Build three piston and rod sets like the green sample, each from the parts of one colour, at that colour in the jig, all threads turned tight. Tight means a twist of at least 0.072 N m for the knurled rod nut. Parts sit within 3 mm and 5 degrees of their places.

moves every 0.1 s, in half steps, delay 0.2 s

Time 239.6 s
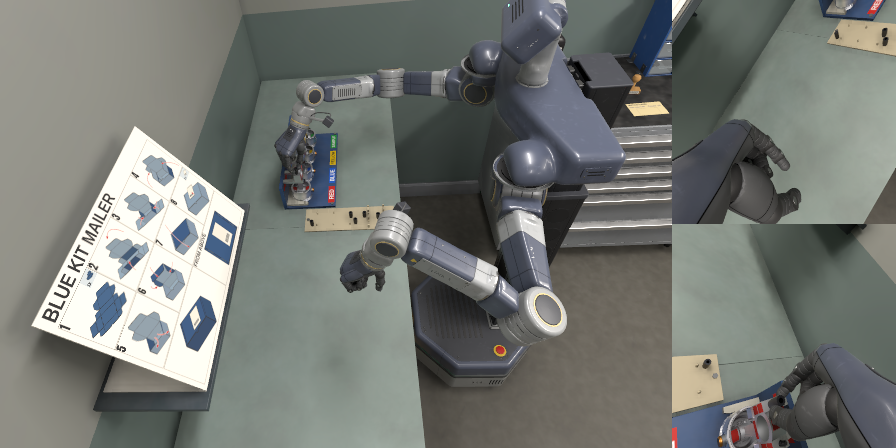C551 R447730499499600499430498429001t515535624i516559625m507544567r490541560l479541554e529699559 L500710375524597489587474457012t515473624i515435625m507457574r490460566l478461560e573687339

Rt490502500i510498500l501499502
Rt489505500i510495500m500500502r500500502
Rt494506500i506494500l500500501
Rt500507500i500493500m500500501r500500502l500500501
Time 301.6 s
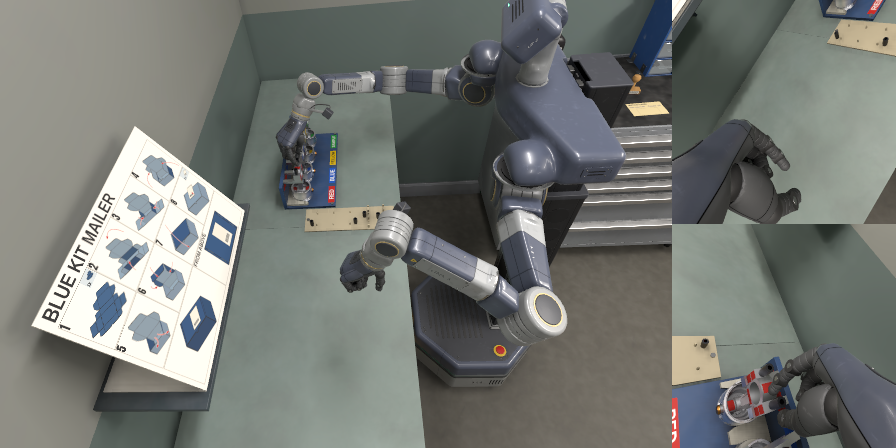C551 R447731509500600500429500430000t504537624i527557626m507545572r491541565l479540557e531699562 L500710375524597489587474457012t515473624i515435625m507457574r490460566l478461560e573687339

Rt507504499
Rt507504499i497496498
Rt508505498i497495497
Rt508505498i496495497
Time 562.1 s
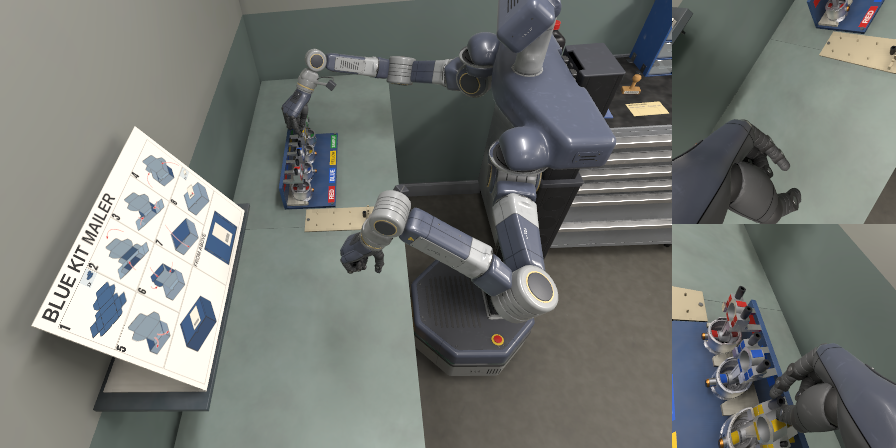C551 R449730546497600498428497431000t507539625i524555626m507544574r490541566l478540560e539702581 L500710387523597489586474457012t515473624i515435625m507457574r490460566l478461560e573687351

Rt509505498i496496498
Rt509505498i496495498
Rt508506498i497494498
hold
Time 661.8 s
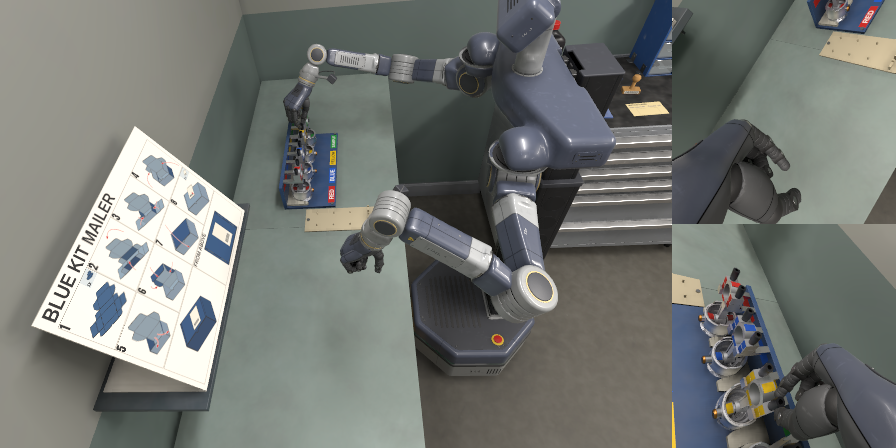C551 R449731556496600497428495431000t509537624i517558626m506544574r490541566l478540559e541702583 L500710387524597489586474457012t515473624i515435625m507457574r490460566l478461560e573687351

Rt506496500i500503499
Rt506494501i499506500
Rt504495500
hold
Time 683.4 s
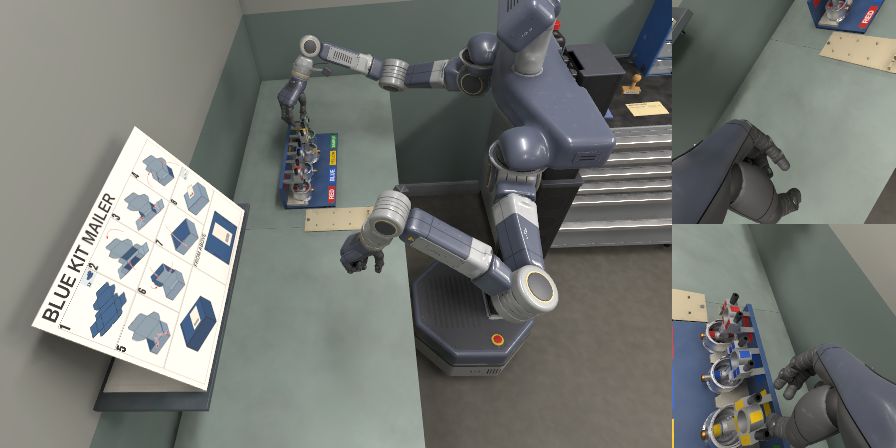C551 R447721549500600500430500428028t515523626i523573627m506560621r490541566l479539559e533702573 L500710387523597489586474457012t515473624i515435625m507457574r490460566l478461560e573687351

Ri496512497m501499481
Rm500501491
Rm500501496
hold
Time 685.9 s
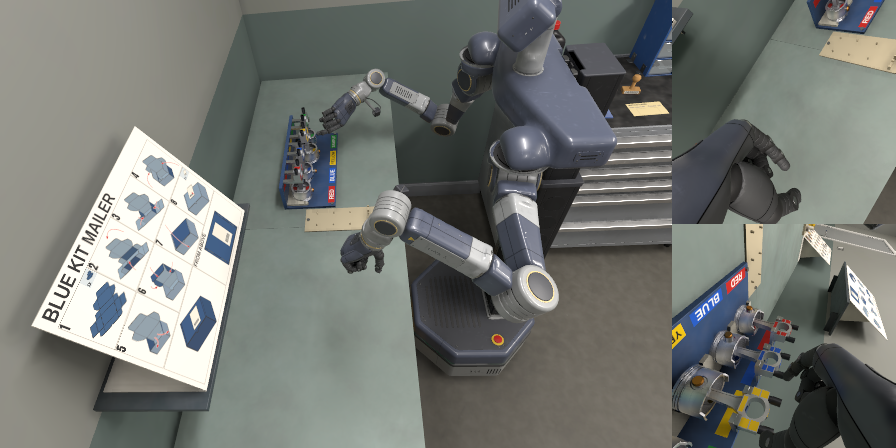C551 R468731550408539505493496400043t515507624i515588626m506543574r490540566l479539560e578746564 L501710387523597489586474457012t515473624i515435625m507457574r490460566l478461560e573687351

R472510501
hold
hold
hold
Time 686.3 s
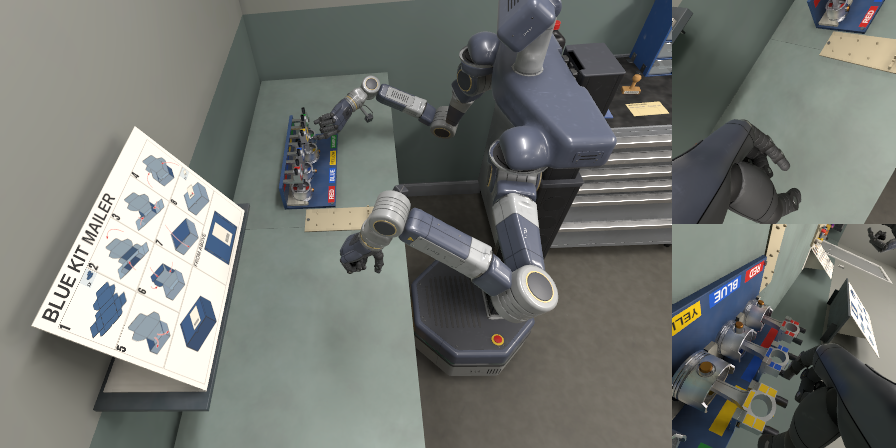C551 R462734551405530502498500400047t515504624i515590625m506543574r490540566l478539560e578747563 L500710387524597489586474457012t515473624i515435625m507457574r490460566l478461560e573687351

R503500500
hold
hold
R501502502
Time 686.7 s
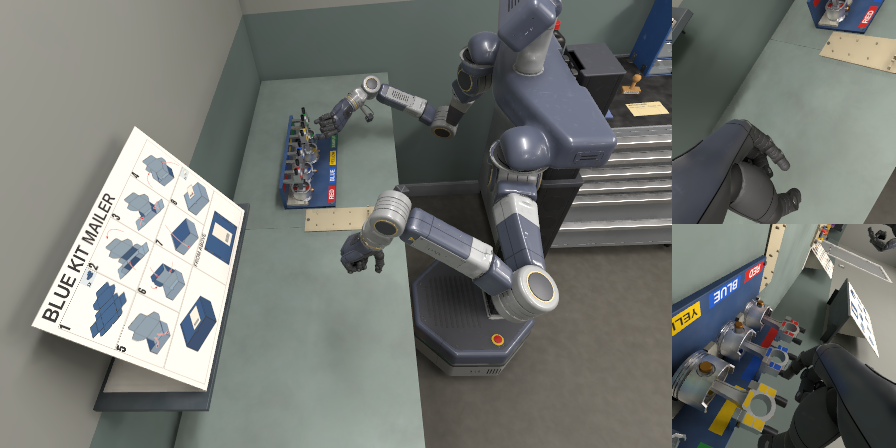C551 R463734551405530502498500400047t515504624i515590625m506543574r490540566l478539560e578747563 L501710387523597489586474457012t515473624i515435625m507457574r490460566l478461560e573687351

hold
hold
hold
R487504501498498501500
R470508499
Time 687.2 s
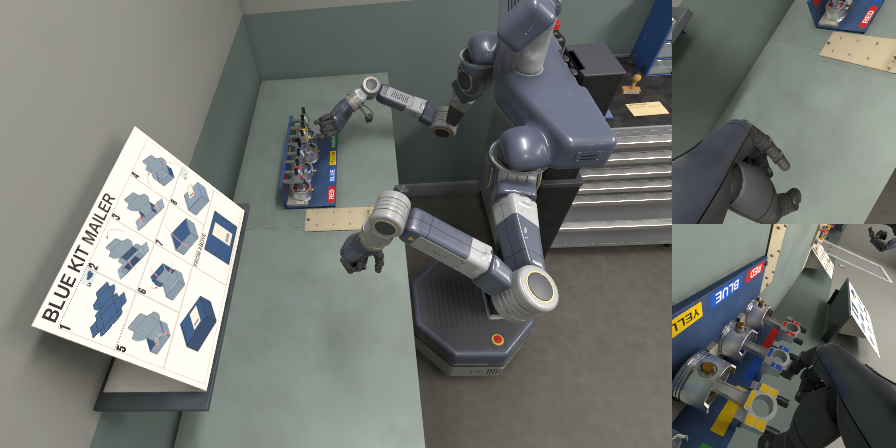C551 R462734551405530502498500400047t515504624i515590625m506543574r490540566l478539560e578747562 L500710387523597489586474457012t515473624i515435625m507457574r490460566l478461560e573687351

R463510500e476486518
R466510501
R472508501
R479506500
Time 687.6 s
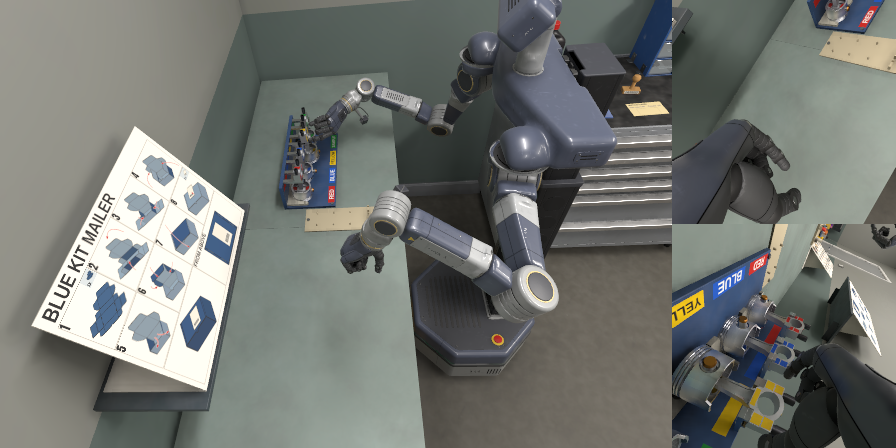C551 R457736551404530501499499400047t515504624i515590625m506543574r490540566l478539560e574745565 L500710387523597489586474457012t515473624i515435625m507457574r490460566l478461560e573687351

R490502501
hold
hold
hold
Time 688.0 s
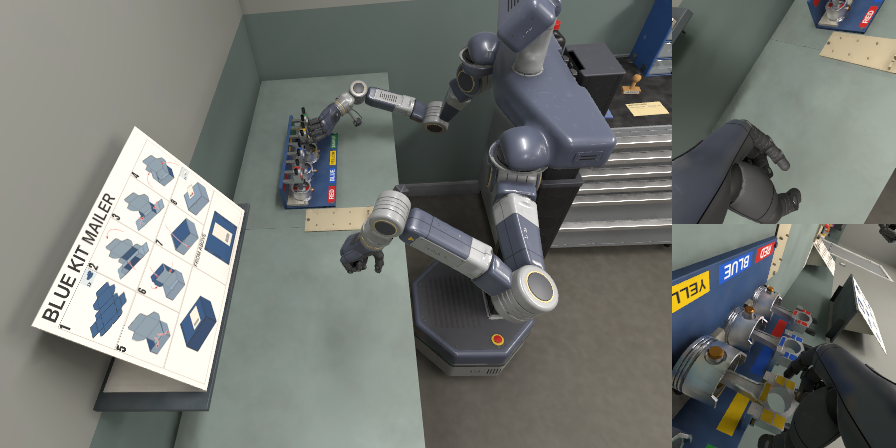C551 R452738551404530501499500400047t515504624i515590625m506543574r490540566l478539560e571743566 L500710387523597489586474457012t515473624i515435625m507457574r490460566l478461560e573687351

hold
R503498503
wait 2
R503498500
hold
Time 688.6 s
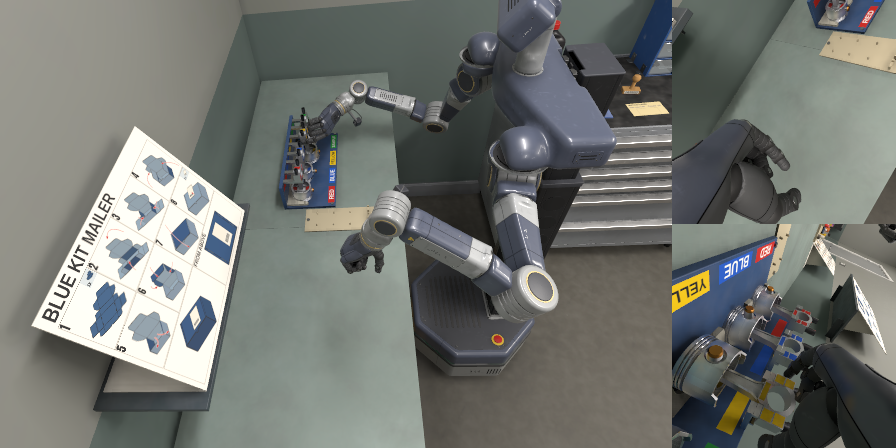C551 R452737551404530501499500400047t515504624i515590625m506543574r490540566l478539560e571743566 L500710387523597489586474457012t515473624i515435625m507457574r490460566l478461560e573687351

hold
Rt500505500i500494500
hold
Ri500494500
Rt500504500i500494500
Rt500504500i500494500
Ri500499500
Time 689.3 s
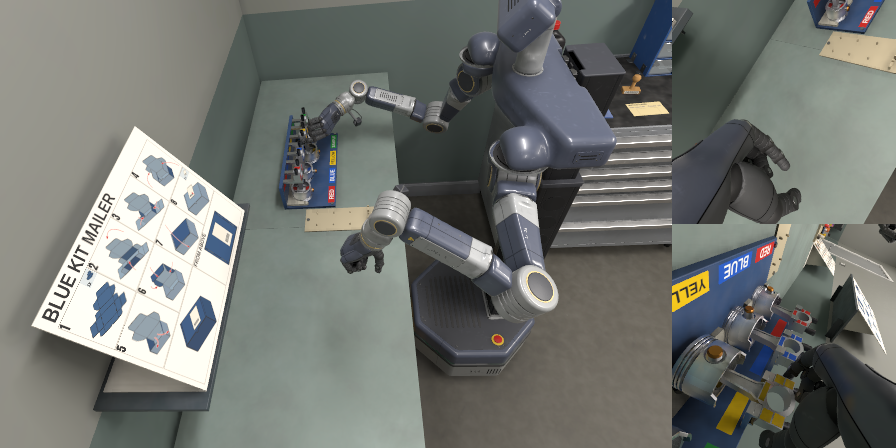C551 R452737551404530501499500400040t515509624i516584625m506543574r490540566l478539560e571743566 L500710387523597489586474457012t515473624i515435625m507457574r490460566l478461560e573687351

Rt500499500
Rt500508500i500491500m500500499r500500499l501500499
Rt501518498i501480498m500500497r500500497l501500497
Rt501526496i502473495
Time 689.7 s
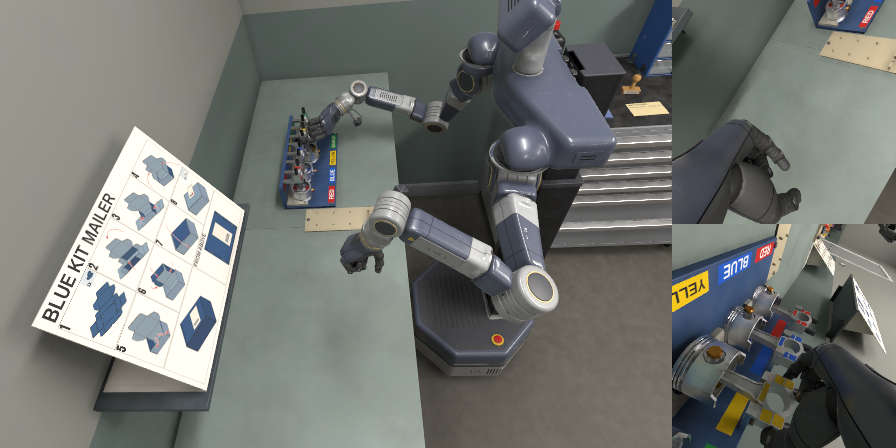C551 R452737551404530501499500400037t515511624i515582625m506543574r490540566l478539560e571743566 L500710387523597489586474457012t515473624i515435625m507457574r490460566l478461560e573687351

Rm500500497r500500497l501500497
Rt502527495i503472494m500500497r500500497l501500497
Rm500500497r500500497
Rm500500497r500500497l500500498
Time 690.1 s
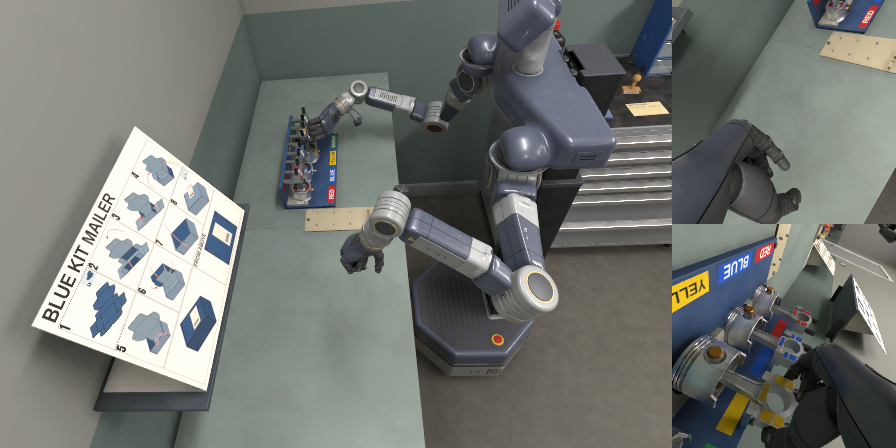C551 R452737551404530501499500400034t515513625i515580625m506544572r490540563l479539557e571743566 L500710387523597489586474457012t515473624i515435625m507457574r490460566l478461560e573687351

Rm500500497r500500497l500500498
R501498502498500501500
R498494501500502503500m500500497r500501498l500501498
R494494500501502504500
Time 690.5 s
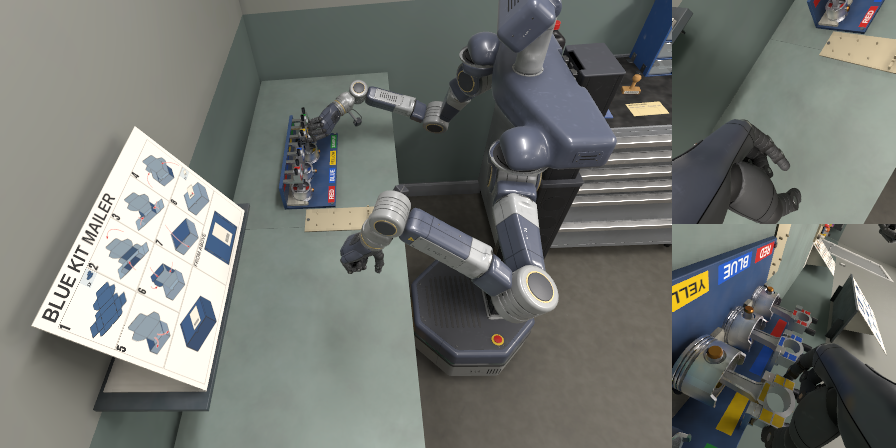C551 R452737551404530501499500400034t515513625i515580625m506544568r491540559l479539554e571743566 L500710387523597489586474457012t515473624i515435625m507457574r490460566l478461560e573687351

R493496501500502506500t501526495m500500497
R496496501500500506500m500501498r499501499l500501499
R500496500
hold
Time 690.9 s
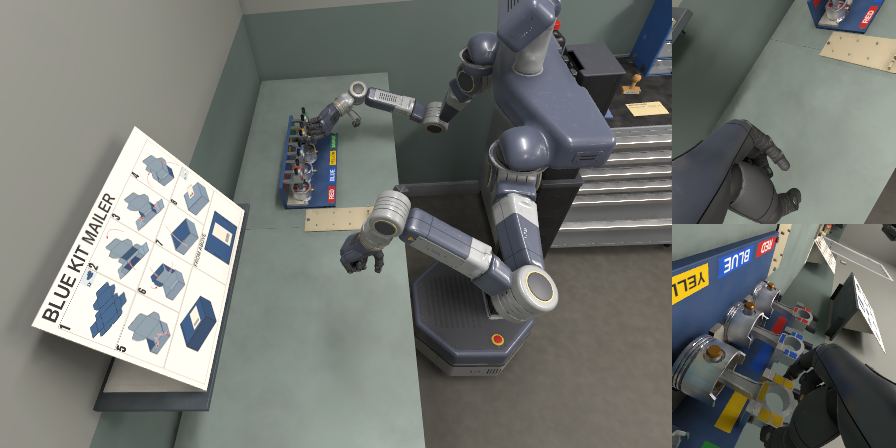C551 R451737551404527502498499400034t517513625i516580625m506544564r491541558l479540552e571743565 L500710387524597489586474457012t515473624i515435625m507457574r490460566l478461560e573687351

Rt499527495r500501499l500501499
hold
R503498500501500502500
R503502500503500503500
R503506500503500503500
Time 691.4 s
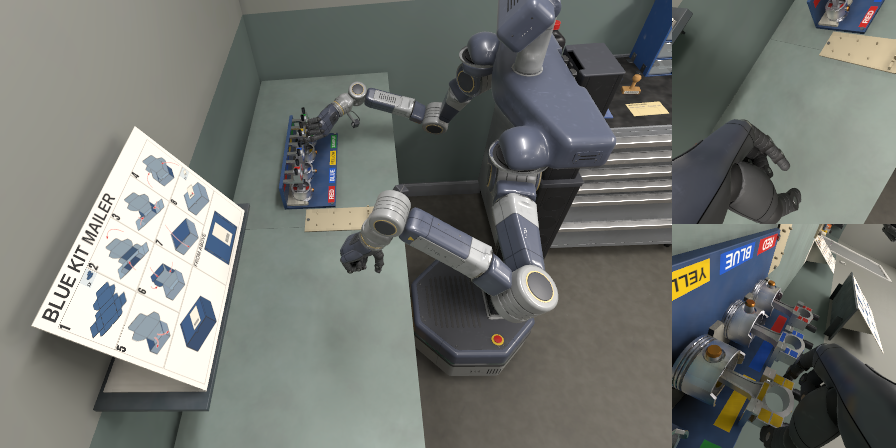C551 R450737551403526502498500400034t517513625i516580625m506545563r490542556l478542551e570743565 L500710387523597489586474457012t515473624i515435625m507457574r490460566l478461560e573687351

R503506500501500504500
R503504500
hold
hold
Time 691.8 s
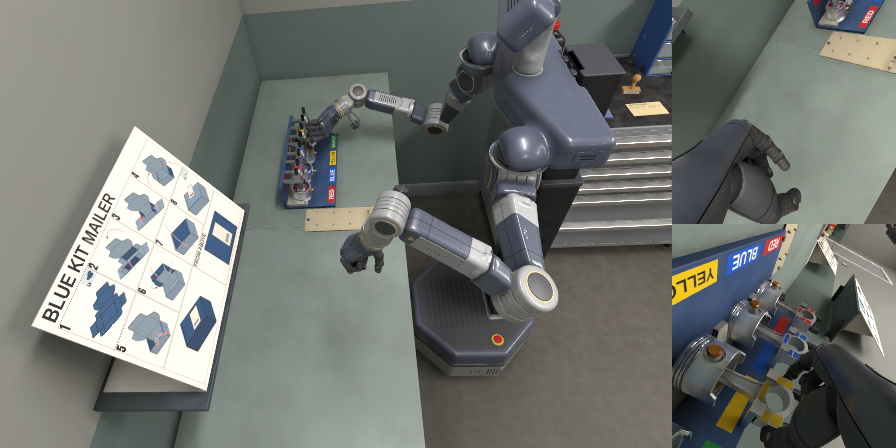C551 R450738551403524502498501400034t516513625i516580625m506545563r490542556l478542551e571744564 L500710387523597489586474457012t515473624i515435625m507457574r490460566l478461560e573687351

hold
Rt499514498i501486498r500501500
Rt501500500i500499500r500500499
Rt500498500i500501500r500499500
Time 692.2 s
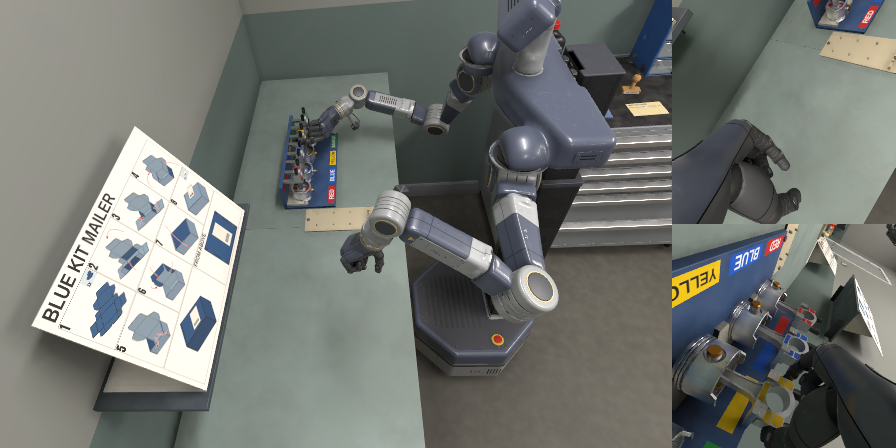C551 R450739551403523502498501400034t516513625i515580625m506545563r490542556l478542551e571744564 L500710387523597489586474457012t515473624i515435625m507457574r490460566l478461560e573687351

Rt500497500i500503500r500499500
Rt500497500i500503500
Rt499493500i500508500m500499503r500499502l500499501
Rm500500506r500501504l501497503
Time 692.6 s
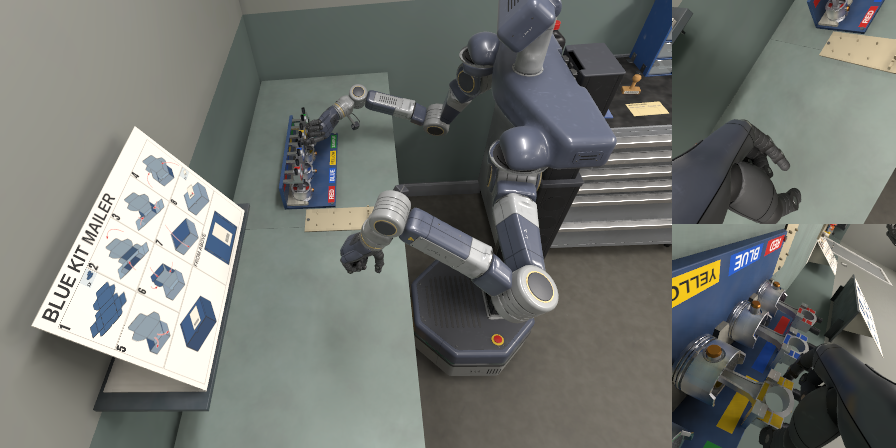C551 R450739551403523502498501400038t516510625i515582625m506545563r490541556l478542551e571744564 L500710387523597489586474457012t515473624i515435625m507457574r490460566l478461560e573687351

Rm500498507r500499505l500499504
Rm500500506l500499503
Rm500500505r500499506l500501504
Rl501499505
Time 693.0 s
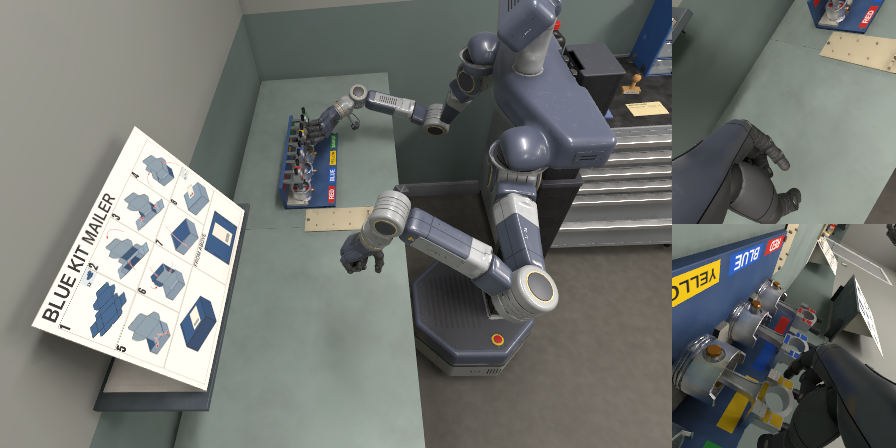C551 R450739551403523502498501400048t516504625i515590625m506544568r490541560l479540553e571744564 L500710387523597489586474457012t515473624i515435625m507457574r490460566l478461560e573687351

Rm500500502
Rm500500501
Rm500500501r500500501
hold
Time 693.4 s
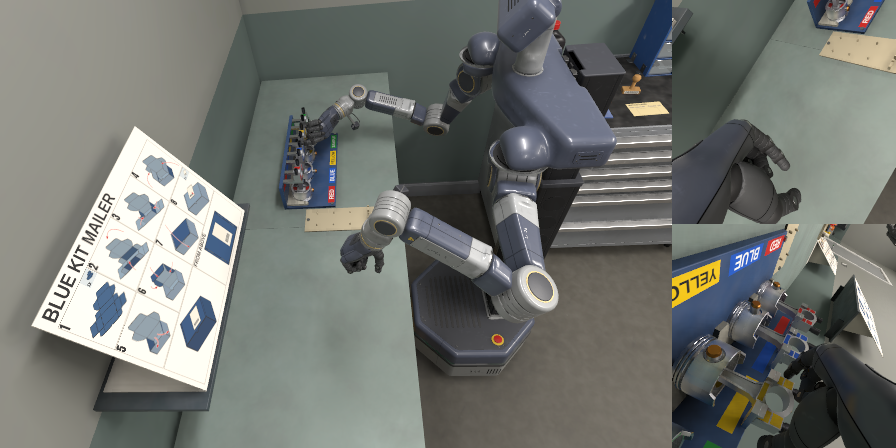C551 R450739551403523502498501400048t515503625i515590625m506544573r490540565l479539559e571744564 L500710387523597489586474457012t515473624i515435625m507457574r490460566l478461560e573687351

R514496501
R537490500
R547484499498504494500
R540474497491512481500
R520470493487518467500
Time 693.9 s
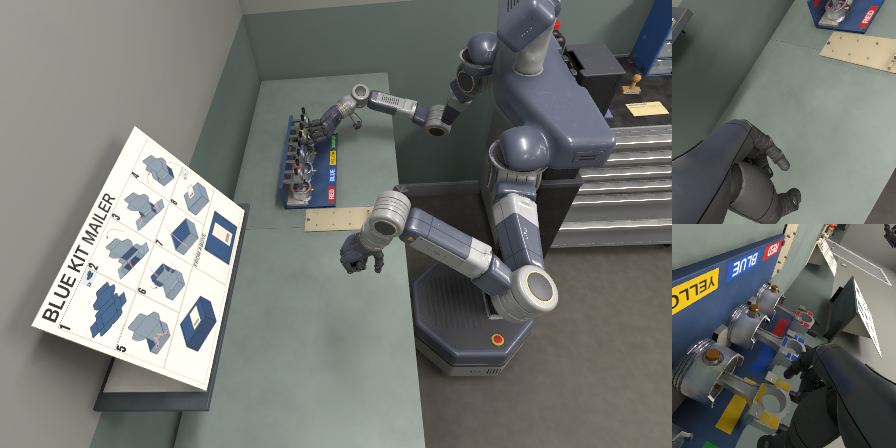C551 R454738551403523502498501400048t515503625i515590625m506544574r490540566l479539559e574746563 L500710387524597489586474457012t515473624i515435625m507457574r490460566l478461560e573687351

R499468493482522455500e466466546
R485468492478524450500e447452555
R481470493478524450500e436444548
R481470493478526450500e428440539
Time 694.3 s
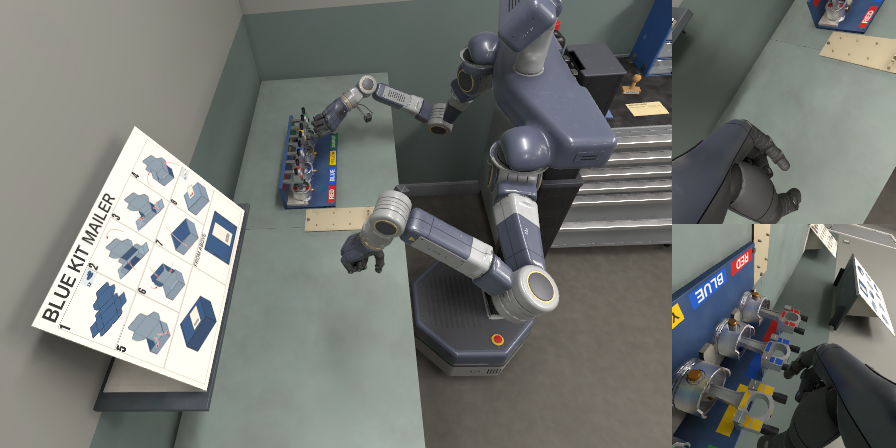C551 R458733550411545510486494401048t515503625i515590625m506544574r490540566l479539559e573743567 L501710387523597489586474457012t515473624i515435625m507457574r490460566l478461560e573687351

R482468495478526450500e426434530
R482468495478526450500e425430523
R482470495478526450500
R479472494478526450500
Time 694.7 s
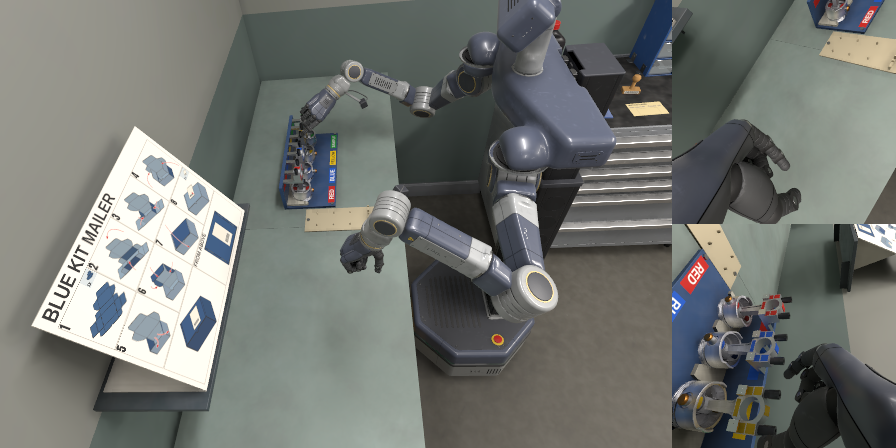C551 R455728548437576515464488408048t515503625i515590625m506544574r490540566l479539559e558730576 L500710387523597489586474457012t515473624i515435625m507457574r490460566l478461560e573687351

R479472494479526452500
R480472496479526452500
R479472497479526452500
R485480498486518462500
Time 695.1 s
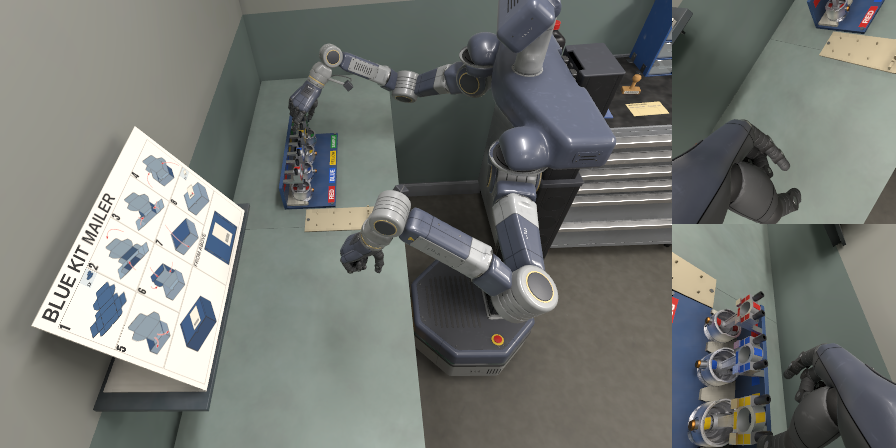C551 R451723547473596510442492419048t515503625i515590625m506544574r490540566l479539559e542714577 L500710387523597489586474457012t515473624i515435625m507457574r490460566l478461560e573687351

R496490498493508482500
hold
hold
hold
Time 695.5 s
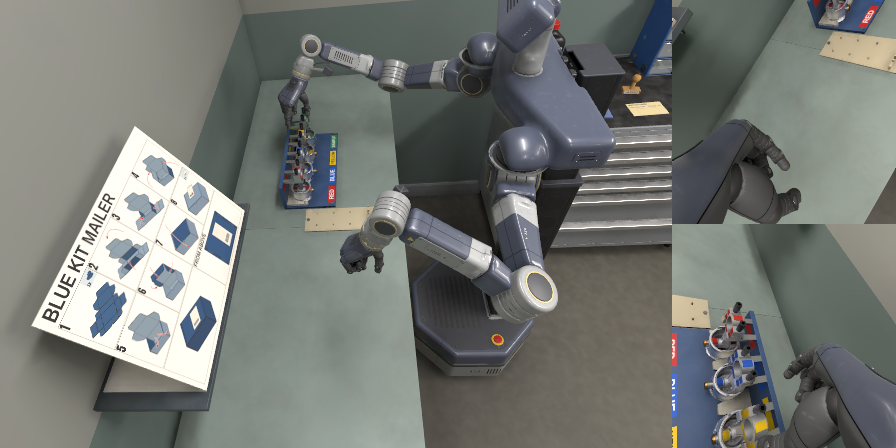C551 R449719546500600500431500428048t515503625i515590625m506544574r490540566l479539559e532702573 L500710387523597489586474457012t515473624i515435625m507457574r490460566l478461560e573687351

hold
hold
Rt500499500i501502500m500500504
Rt500494500i503508500m499502520
Rt500488499i506512500m499522542
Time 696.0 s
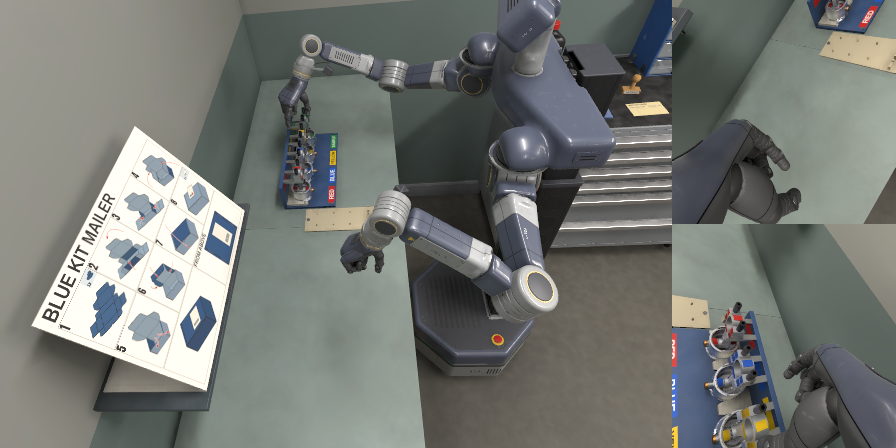C551 R449719546500600500431500428048t515503625i515590625m506544574r490540566l479539559e532702573 L500710387523597489586474457012t515473624i515435625m507457574r490460566l478461560e573687351

Rt500487499i506510500m500555545
Rt500490498i505507498m501554529
Rt500495499i503504499m501541509
Rm501518500
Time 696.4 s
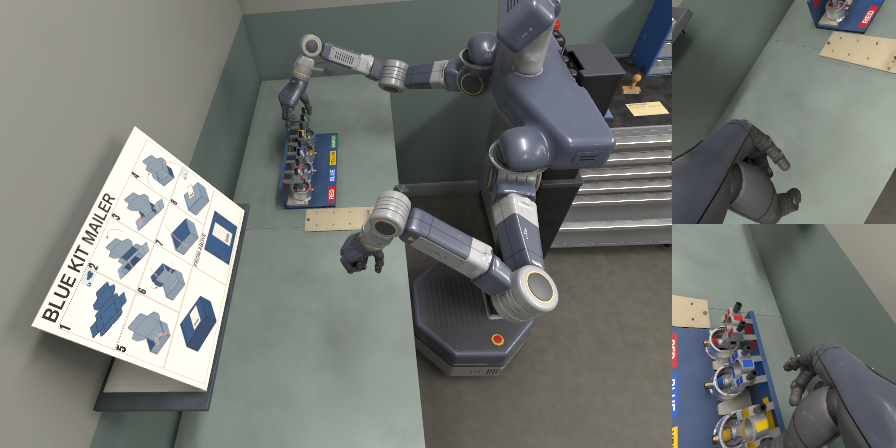C551 R449719546500600500431500428075t515493624i521602625m505564617r490540566l479539559e533702573 L500710387523597489586474457012t515473624i515435625m507457574r490460566l478461560e573687351

hold
hold
R501514502t500504501i500495501m500496500
R501530502499500498500t500512502i500488501m500488500
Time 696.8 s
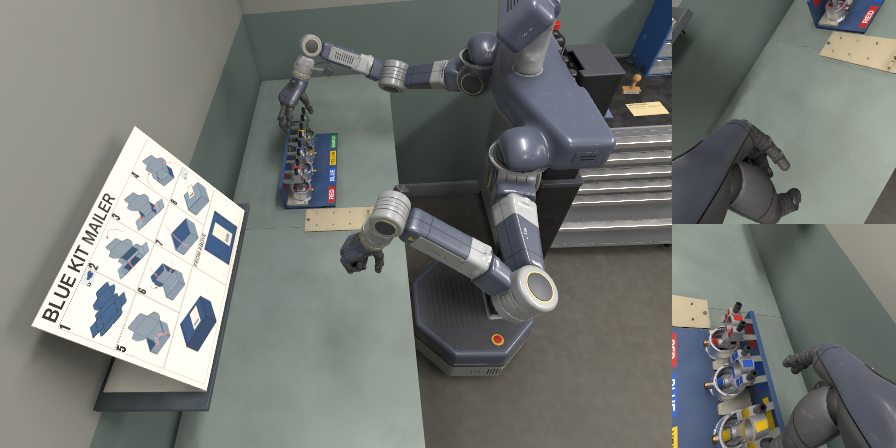C551 R449719546500600500431500428096t515487623i524605624m506605626r490540566l479539559e533702573 L500710387523597489586474457012t515473624i515435625m507457574r490460566l478461560e573687351

R503542503t500513502i500488501
R501544502t500513500i500493499m500489500
R503538500t500510500i500492499m500488500
R503528500t500509500i500490500m500488500
